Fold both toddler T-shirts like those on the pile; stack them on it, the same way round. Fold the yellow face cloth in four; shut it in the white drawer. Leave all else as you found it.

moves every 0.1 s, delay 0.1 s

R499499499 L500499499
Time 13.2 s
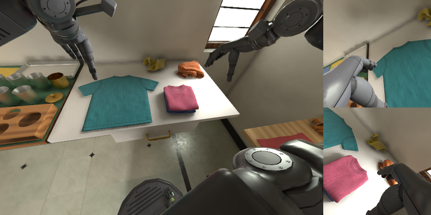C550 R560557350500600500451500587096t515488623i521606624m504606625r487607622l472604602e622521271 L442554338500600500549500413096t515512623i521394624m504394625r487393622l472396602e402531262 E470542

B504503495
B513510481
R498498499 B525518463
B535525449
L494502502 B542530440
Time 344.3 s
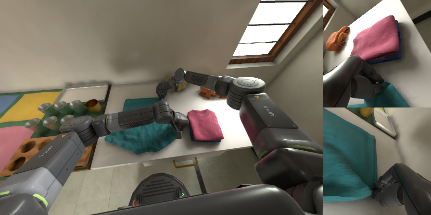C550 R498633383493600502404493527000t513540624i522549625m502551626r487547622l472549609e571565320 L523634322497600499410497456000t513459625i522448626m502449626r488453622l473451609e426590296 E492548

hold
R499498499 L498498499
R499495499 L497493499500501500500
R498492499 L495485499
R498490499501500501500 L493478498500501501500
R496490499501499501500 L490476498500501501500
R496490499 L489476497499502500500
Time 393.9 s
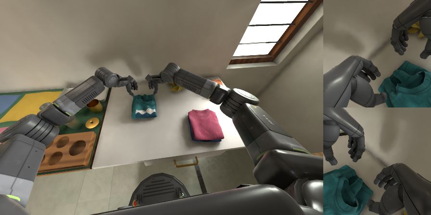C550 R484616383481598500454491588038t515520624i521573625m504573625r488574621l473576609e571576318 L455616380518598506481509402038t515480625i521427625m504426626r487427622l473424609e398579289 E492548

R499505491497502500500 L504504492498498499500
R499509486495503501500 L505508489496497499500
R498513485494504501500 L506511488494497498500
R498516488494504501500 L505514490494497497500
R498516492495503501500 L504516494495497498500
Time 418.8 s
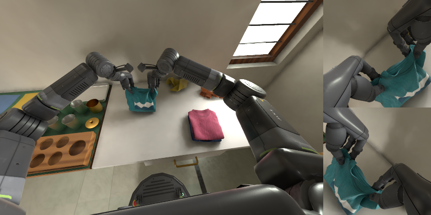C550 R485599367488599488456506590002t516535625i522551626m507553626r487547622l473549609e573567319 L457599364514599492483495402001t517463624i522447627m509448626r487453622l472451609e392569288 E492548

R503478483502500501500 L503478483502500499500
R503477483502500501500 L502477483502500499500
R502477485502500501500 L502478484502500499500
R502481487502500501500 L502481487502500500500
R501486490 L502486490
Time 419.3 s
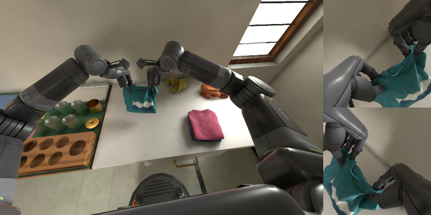C550 R486589359487599493456501590002t516536625i522551626m507553626r487547622l473549609e577563319 L458589356515599496483499401001t517463624i522447627m509448626r487453622l472451609e389566286 E492548

R501492495 L501492495
R501496498
hold
hold
hold
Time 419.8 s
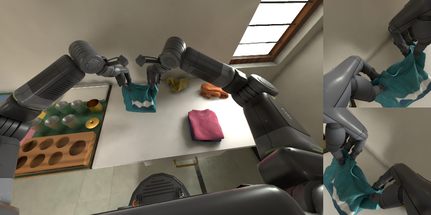C550 R486586357486599493456500590002t516536625i522551626m508553626r487547622l473549609e577563319 L458586355515599497483499401001t517463624i522447627m509448626r487453622l472451609e389566285 E492548

L501498498501500500500
hold
hold
hold
hold
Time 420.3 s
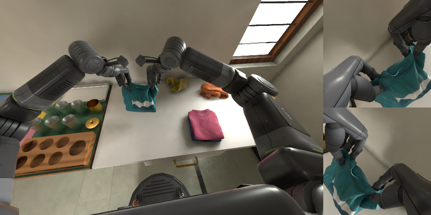C550 R486586357486599493456500590002t516536625i522551626m508553626r487547622l473549609e577563319 L458586355515599498483500401001t517463624i522447627m509448626r487453622l472451609e388566285 E492548

hold
hold
hold
hold
hold
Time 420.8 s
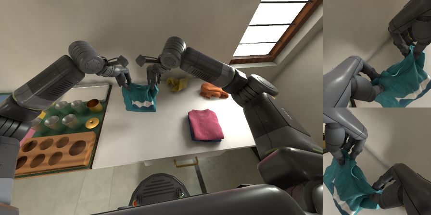C550 R486586358486599493456500590002t516536625i522551626m508553626r487547622l473549609e577563319 L458586355515599497483500401001t517463624i522447627m509448626r487453622l472451609e388566285 E492548

hold
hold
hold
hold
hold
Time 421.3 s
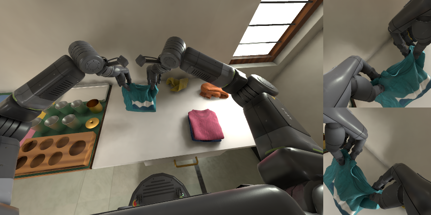C550 R486586357486599493456500590002t516536625i522551626m508553626r487547622l473549609e577563319 L458586355515599497483500401001t517463624i522447627m509448626r487453622l472451609e388566285 E492548

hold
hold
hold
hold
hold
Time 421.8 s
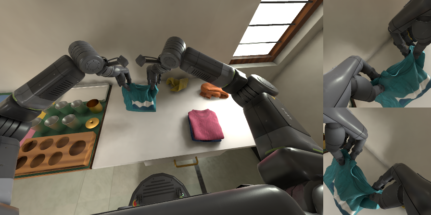C550 R486586357486599493456500590002t516536625i522551626m508553626r487547622l473549609e577563319 L458586355515599497483500401001t517463624i522447627m509448626r487453622l472451609e388566285 E492548

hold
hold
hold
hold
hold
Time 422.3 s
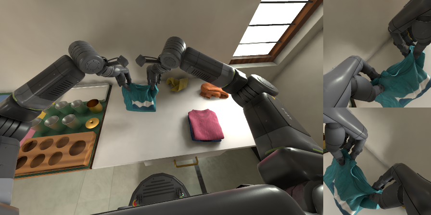C550 R486586357486599493456500590002t516536625i522551626m508553626r487547622l473549609e577563319 L458586355515599497483500401001t517463624i522447627m509448626r487453622l472451609e388566285 E492548

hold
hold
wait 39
B499495500
B497485500
B493472500
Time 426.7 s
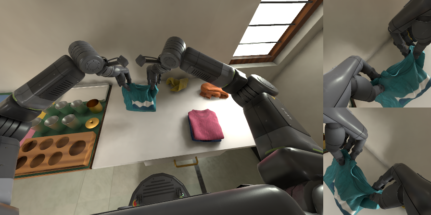C550 R486586357487599493456501590002t516536625i522551626m508553627r487547622l473549609e580563319 L459586355516599497483500401001t517463624i522447627m509448626r487453622l472451609e391566285 E492548

B490460500
B488450500
B487444500
B486442500
B487444500
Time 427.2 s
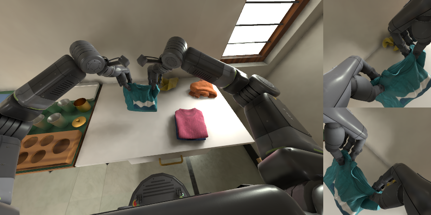C550 R487586358486599493456500590002t516536625i522551626m508553627r487547622l473549609e581563319 L459586354515599498483500401001t517463624i522447627m509448626r487453622l472451609e392566285 E492548

B488449500
B490457500
B492467500
B495480500
B498492500
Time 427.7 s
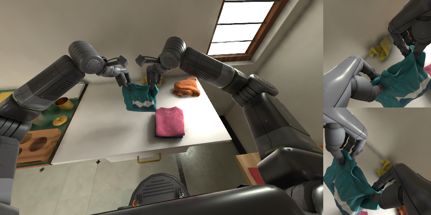C550 R485586358486599493456500590002t515536625i522551626m508553627r487547622l473549609e575563319 L458586355515599497483500401001t517463624i522447627m509448626r487453622l472451609e387566285 E492548

hold
hold
hold
hold
hold
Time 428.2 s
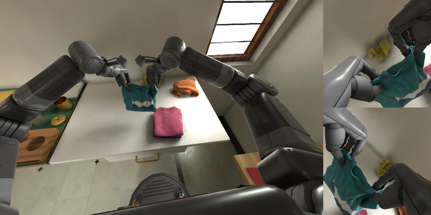C550 R486586357487599493456500590002t515536625i522551626m508553627r487547622l473549609e578563319 L459586355515599497483500401001t517463624i522447627m509448626r487453622l472451609e389566285 E492548

hold
hold
hold
hold
hold
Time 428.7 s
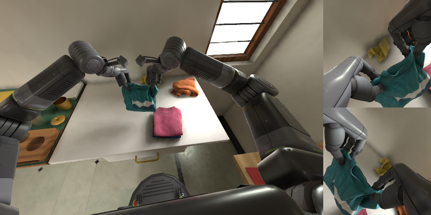C550 R486586358486599493456500590002t515536625i522551626m508553627r487547622l473549609e577563319 L458586355515599497483500401001t517463624i522447627m509448626r487453622l472451609e389566285 E492548

R506498496 L506498496
R512497492 L511498493500501500500
R519497487500501500500 L518497488
R523497484500502500500 L523496485500501500500
R524497482 L525496484500502500500
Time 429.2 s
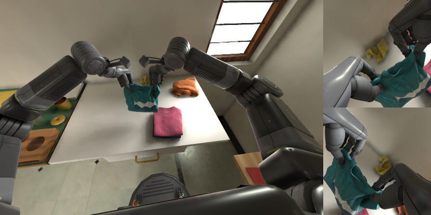C550 R491586354486599493457500590002t515536625i522551626m508553627r487547622l473549609e583563317 L463586352515599497482500402001t517463624i522447627m509448626r487453622l472451609e391566287 E492548

R524497482500501500500 L525497484
R523498481500501500500 L524498483500502500500
R523498481500502500500 L522498482
R522498480 L522499481500502500500
R521498479500501500500 L521499481500502500500
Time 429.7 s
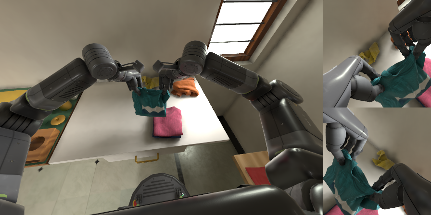C550 R503585346486599494460500591002t515536625i522551626m508553627r487547622l473549609e595564311 L475585344515599497479500402001t517463624i522447627m509448626r487453622l472451609e395566291 E492548

R520499479 L521499480500503500500
R520499479 L519499480500504500500
R519499478499499500500 L519499480500504500500
R518500477 L518499479499505500500
R518500476500498500500 L517500478499505500500
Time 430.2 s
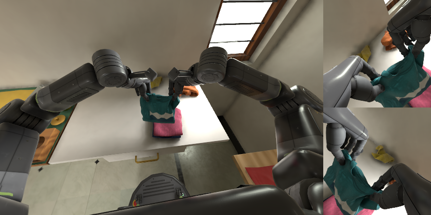C550 R513585335485599494460500591002t515536625i522551626m508553627r487547622l473549609e605564304 L485585334515599496474500403001t517463624i522447627m509448626r487453622l472451609e400566294 E492548

R517500476500498499500e521495482 L517501477500506500500e507499505
R517501476500498499500 L517501477500506500500e507499505
R515501476500498500500 L516501478500506500500e508499505
R512501479 L512501481500504499500
R509500484 L508500485500503499500
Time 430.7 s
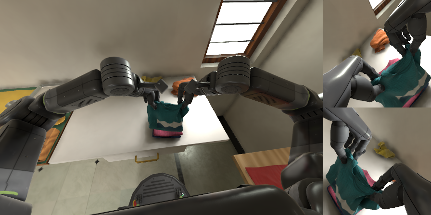C550 R521586324486599494457500590002t515536625i522551626m508553627r487547622l473549609e615562295 L494586324514599494464500407001t518463624i522447627m509448626r487453622l472451609e404566297 E492548

R504499491499499500500 L504500491
hold
L499499499
hold
R499499499
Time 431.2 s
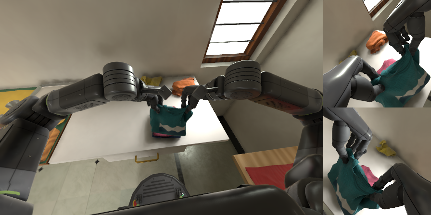C550 R523586321486599493456500590002t515536625i522551626m508553627r487547622l473549609e616561293 L495586321515599494463500407001t518463624i522447627m509448626r487453622l472451609e404567297 E492548

hold
hold
hold
hold
R498499499 L498499500
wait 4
R499499499
hold
R499502499 L499502499
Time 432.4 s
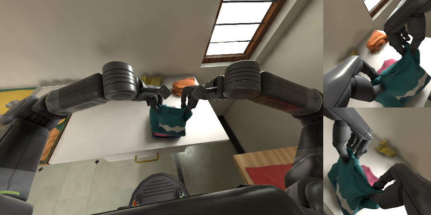C550 R523586321486599493456500590002t515536625i522551626m508553627r487547622l473549609e616561293 L495586321515599494463500407001t518463624i522447627m509448626r487453622l472451609e404567297 E492548

R499506499 L499506498
R499511500 L499511498
R499515500 L499515499
R499517501 L499517501
R499516502 L499516501
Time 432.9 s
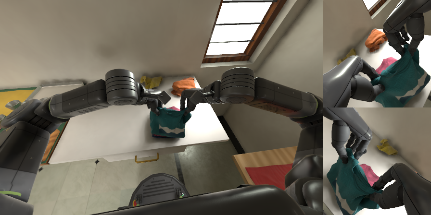C550 R523592321486599493456500590002t515536625i522551626m508553627r487547622l473549609e617564292 L495592321515599494463500407001t518463624i522447627m509448626r487453622l472451609e403571296 E492548

R500513506501501499500 L499513505500499500500
R499511511501502500500 L499511509
R499510515500502500500 L498510514501498500500
R499510517500502500500 L498510518501498500500
R498509517 L498510519500498500500
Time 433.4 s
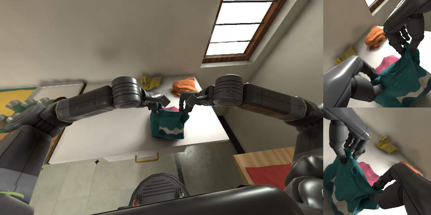C550 R523599328486599493458500591002t515536625i522551626m508553627r487547622l473549609e616567292 L495598327515599495465500406001t518463624i522447627m509448626r487453622l472451609e403574295 E492548

R498510516500502500500 L499510516500498500500
R499510515 L499510514
R499510514501502500500 L499510514501498500500
R499511513501502500500 L499511514
R499512513 L499512513500498500500
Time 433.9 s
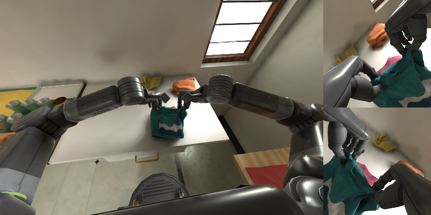C550 R522604336485599494461500592002t515536625i522551626m508554627r487547622l473549609e614570293 L495604335515599495467500405001t518463624i522447627m509448626r487453622l472451609e405577294 E492548

R499512513500502500500 L498513512
R499512512499502499500 L499513512499498500500
R499513511498502499500 L499513511498498501500
R499514511498502499500 L499513511498498501500
R499515510498502499500e495503505 L499514511497498501500e505501502
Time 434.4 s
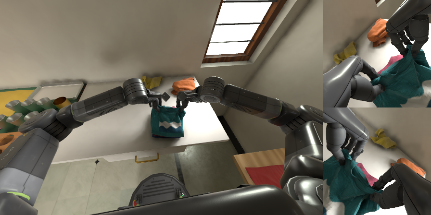C550 R522612342486599492464503593002t515536625i522551626m508554627r487547622l473549609e611574295 L495611341514599493470497404001t517463624i522447627m509448626r487453622l472451609e407579295 E492548

R499515509497501499500 L499515510497498501500
R499515509497501499500 L499515509497499501500
R499515508497502498500 L499516507497499501500
R499516507497502498500 L499516506496499501500
R498517505496501498500 L499517505496498501500
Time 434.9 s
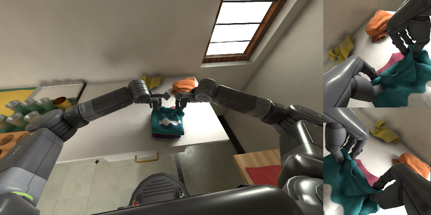C550 R522620347488598486466509594002t515536625i522551626m508554627r487547622l473549609e608576297 L494620346512598487473490404001t517463624i522447627m509448626r487453622l472451609e410581295 E492548

R499515504496501499500 L499515505497499501500
R499511503497501499500 L499512503498499501500
R500507501 L500507501498499500500
hold
R499500499 L499500499500500500500
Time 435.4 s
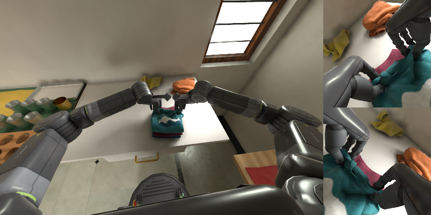C550 R522625348490598482468514594002t515536625i522551626m508554627r487547622l473549609e606578298 L495625348512598483475486404001t517463624i522447627m509448626r487453622l472451609e412583295 E492548

hold
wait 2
R499499501t506544475i497474487l499501501 L499499501t504458476i496527487l500499500
R499499502t504530485i498487494m497493495r499508501l498508502 L499499502t501472486i498512495m496506496r499492501l498493501
R499498503t501503497i499508500m497510499r499521502l498520502 L500499503501499499500t499499497i500493498m496489499r499479502l498481502
R499498503501501500500t500484499i500521500m497521500r499528501l500527500 L499499503t498517500i499480500m497480500r499471501l500474500
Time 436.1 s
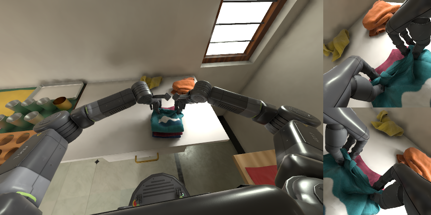C550 R522625349490598482468514594003t515536625i521553626m506555626r487551622l471553610e606578299 L494625348512598483475486404001t517462624i522445627m507447626r487449622l471448610e413583296 E492548

R499498503t501479500i500523499m499519499r500519499l501520499 L499499502t498523501i499480499m498483499r500480499
R499499502501501500500t500477501i500520498m499515499r502510498 L499498503501499500500t498524501i499481499m498484500r501490498
R498498502t500490500i500508499m500505499r501504498l501504499 L500498503t499516500i499493499m499493500r501497498l501495499
R498498502501501500500t500499500i500501500 L500498503t499506499
R499498503r500501500 L500499502501500500500t500498500i500502500
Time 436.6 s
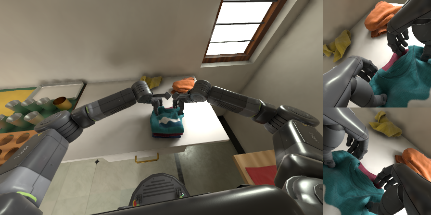C550 R522625351489598483469513594046t515516624i521577625m504576625r487575621l472577610e605578299 L494625350512598484476488404048t515487624i521423625m504424625r487425621l472423609e413583296 E492548

R499499503501501501500 L499499502501499500500t500495500
R499499503 L499499502t500495501
R499499502501501500500 L499498502501499499500
R499498503 L500498503
R499498503 L500499502t500499500
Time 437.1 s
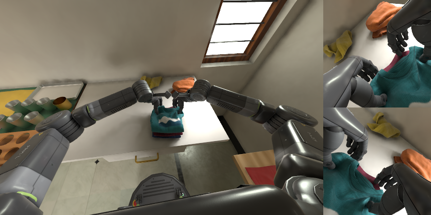C550 R521625352488598485470511595043t515518624i521575625m504576625r487576622l472578609e605578299 L494625352513598486477489403043t515483625i521425625m504424625r487424621l472422609e413583296 E492548

L500499501
hold
hold
hold
R499498502501500500500 L499498502501500500500
R499498505502500501500 L498498505502500500500
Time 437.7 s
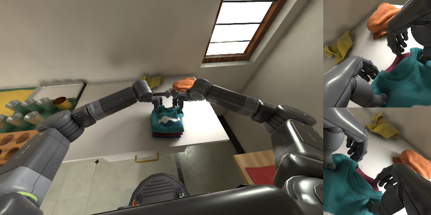C550 R521625354488598485470511595043t515518624i521575625m504576625r487576622l472578609e604578300 L495625353513598486477489403042t515482624i521425625m504424625r487424621l472422609e414583296 E492548

R499498510503500501500 L498498509503500499500
R500498513504501501500 L498498512504500499500
R499498514504500501500 L498498513505500499500
R499498514505500501500 L498498514505499499500
R499499516505500501500 L498499515505499499500e502497502
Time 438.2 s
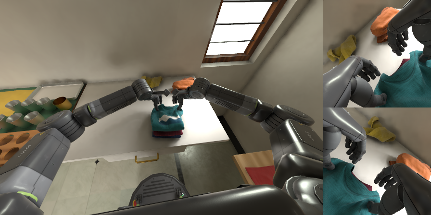C550 R521624360486599491470504595043t515517624i521575625m504576625r487576622l472578609e603579300 L494624359514599493478496403042t515482624i521425625m504424625r487424621l472422609e415583296 E492548

R499499517505500501500 L498499517504500499500
R499500518504500502500 L497500518504500499500
R499500517504500502500t499501500 L497500517505500499500
R499500515505500501500 L497500514505500499500
R500499511505500501500t500501500e499499501 L498499511505500499500
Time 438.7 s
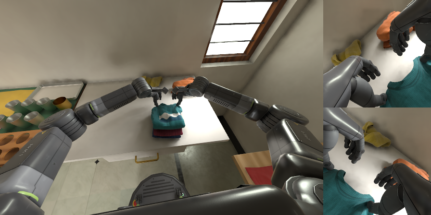C550 R521625369484599499470496595043t515518624i521575625m504576625r487576622l472578609e601580301 L493625368516599500478504403042t515482624i521425625m504424625r487424621l472422609e416582297 E492548

R501498506504500501500 L498498507504501499500
R502495503503499501500 L498496503
R501492501 L498493501502501499500
R501488500501498500500 L498489500502501499500
R502485500501498500500 L497485500501502499500
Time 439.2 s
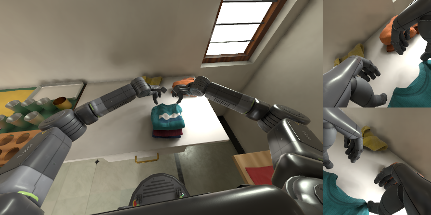C550 R522623372483598503469492595042t515518624i521575625m504576625r487576622l472578609e602579301 L493623371517598504476508403042t515482624i521425625m504424625r487424621l472422609e415582297 E492548

R502482500 L495481500501502500500
R502479500501499500500 L495478500501502500500
R501477500501498501500 L496477499501502500500
R501480499 L497480498
R501485499501499500500 L497485499501501500500
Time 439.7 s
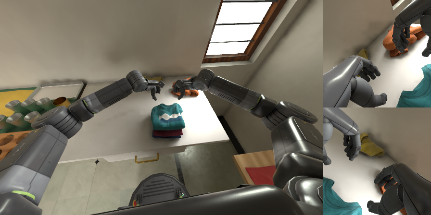C550 R523613372482598504466490594042t515518624i521575625m504576625r487576622l472578609e604575301 L491613371517598505473510404042t515482624i521425625m504424625r487424621l472422609e413578298 E492548

R500491499 L497491499
L498496499
hold
hold
R506495496501498500500 L504499501500501500500t500498500m500501500r500503500l501503500
R514491492501495500500 L509498503500503501500t501489498i500505499m500503499
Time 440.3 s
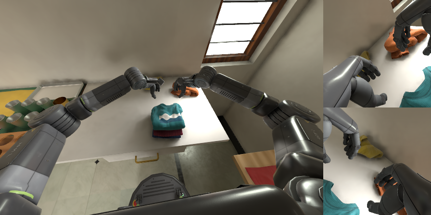C550 R524611372482598504465489593042t515518624i521575625m504576625r487576622l472578609e605574301 L491611372517598505472510404042t515482624i521425625m504424625r487425621l472423609e413577298 E492548

R524485487502492500500 L516497505501505502500t500498500i500502500m500503500r500501500
R530482483502490499500 L521496507501507502500t501491499i500504500m500503500r500501500l500501500
R533480482503489499500 L523496509501508503500t501482496i500510499m500506499e523490510
R533480482503489499500 L523496509501508503500t500502500i500500501m500501500e524489510
R533480483503489500500 L522496509501507503500i500498500m500499500
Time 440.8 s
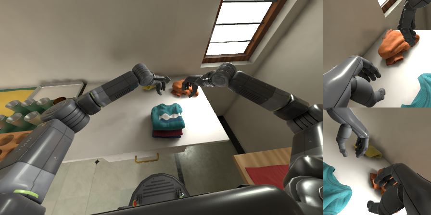C550 R538603365482598506450486586042t515518624i521575625m504576625r487576622l472578609e617568289 L501610376514599505461510409018t516466622i521434625m504430625r487427621l473425609e423573302 E492548

R533480483502489500500 L522496509501507502500i500494501
R533480482502488499500 L522495509501508502500
R532481482502489499500 L522495508502508502500
R526483485502491499500 L518497506501506502500
R519488489502493500500 L513498504501504502500
